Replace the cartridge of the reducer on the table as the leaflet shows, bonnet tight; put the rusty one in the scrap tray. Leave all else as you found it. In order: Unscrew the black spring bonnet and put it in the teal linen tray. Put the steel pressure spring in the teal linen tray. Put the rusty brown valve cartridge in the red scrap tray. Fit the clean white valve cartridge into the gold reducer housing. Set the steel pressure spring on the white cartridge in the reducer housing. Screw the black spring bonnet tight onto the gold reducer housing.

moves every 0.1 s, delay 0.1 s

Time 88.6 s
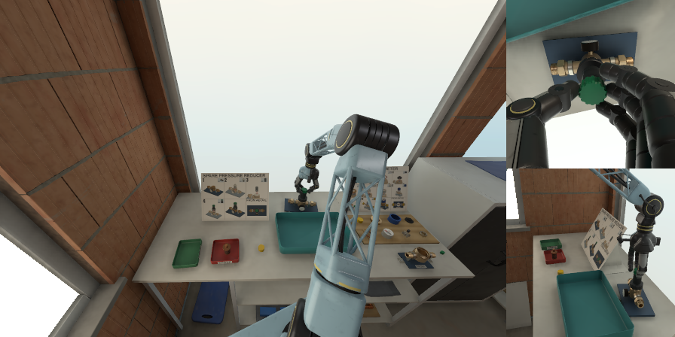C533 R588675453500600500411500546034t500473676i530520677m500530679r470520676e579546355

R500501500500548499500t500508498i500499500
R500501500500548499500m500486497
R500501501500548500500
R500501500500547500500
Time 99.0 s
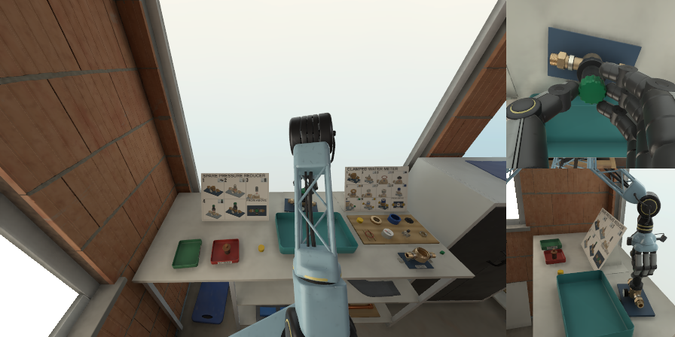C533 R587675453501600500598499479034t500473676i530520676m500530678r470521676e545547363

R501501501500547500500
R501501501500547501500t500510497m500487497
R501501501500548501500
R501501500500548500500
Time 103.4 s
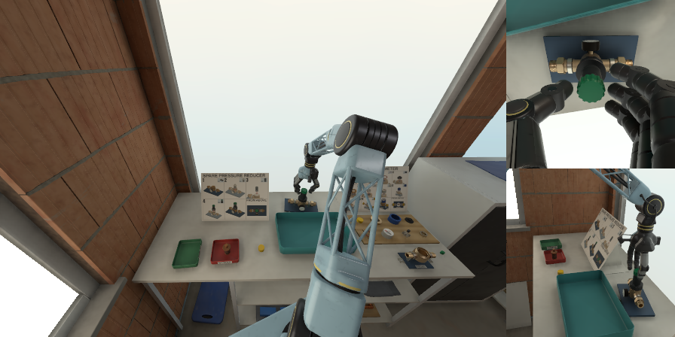C533 R588675454501600500400501505049t500463676i530534678m500535678r470534678e583547354

R500500500500453500500
R499500500500453500500
R500500500500453500500e523508495
R500500500500453501500
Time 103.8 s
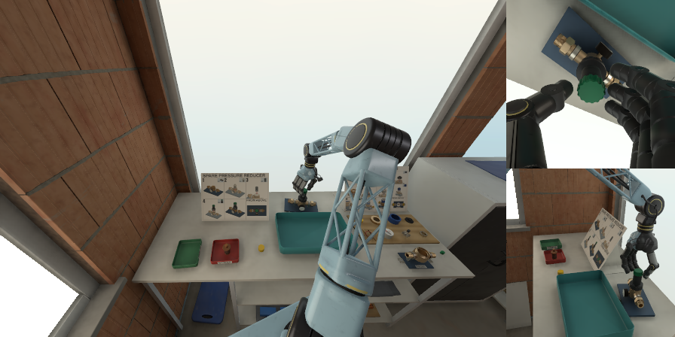C533 R588675454501600500421501439049t500463676i530534678m500535678r470534678e591550352

R500500500500453501500
R500500500500452500500
R499500500500452500500
R500501500500460500500t500502500i500498500m500497500r500498500
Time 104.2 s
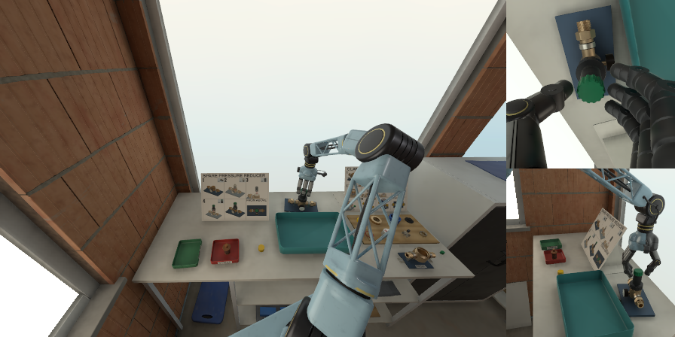C533 R588675454500600500480500402049t500463676i530534678m500535678r470534678e600554351

R500501501500478500500t500506500i500495500m500494500r500494500
Rt500509500i500491500m500491500r500491500
Rt500505500i500496500m500495500r500496500
Rt500505500i500496500m500501500r500496500
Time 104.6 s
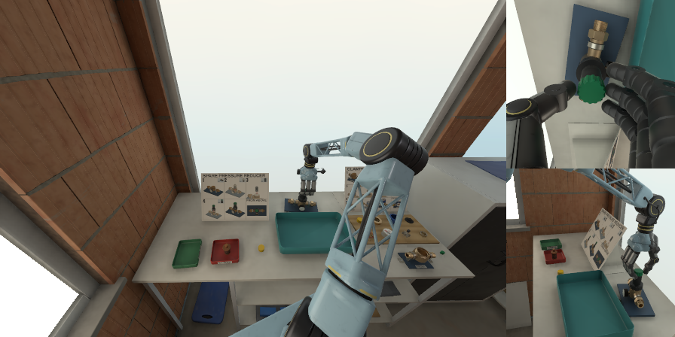C533 R588675454501600500499500400037t500469676i530528678m500530679r470527678e602555351

Rt500502499i500500501m500498499r500499500
Rt500510497i500496499m500493498r500495499
R500500500500508500500t500518494i500492498m500487497r500492498
R501500500500526500500t500521492i500490497m500485496r500490497
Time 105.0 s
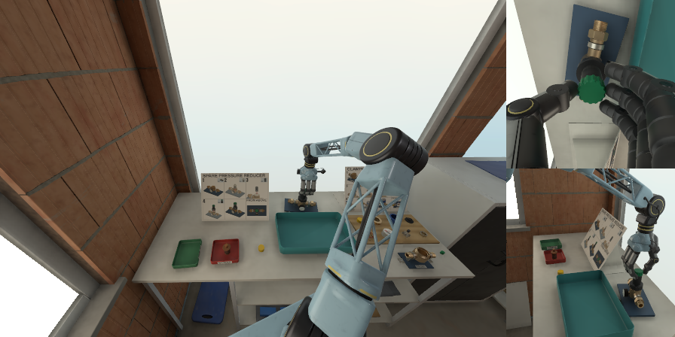C533 R587675454500600500495500400035t500472675i530524677m500530678r470523677e601555351

R501500500500541500500
R501500499500547500500t500520493i500494499m500482496r500494499
R501500499500548500500t500518494r500497500
R500500499501548500500t500517494i500499500m500482496r500499500
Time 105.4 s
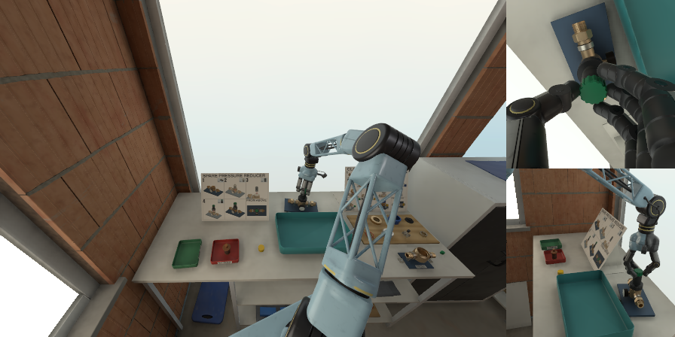C533 R588676454500600499436500423034t500475675i530516675m500532678r470514675e594552352

R500500498501548499500t500514495i500501500m500485496r500501500
R500500498500548499500t500511497i500503501m500486497r500503501
R499500499500548500500t500509497i500504501m500487497r500504501
R499500499500548500500t500507498i500504501m500488498r500504501
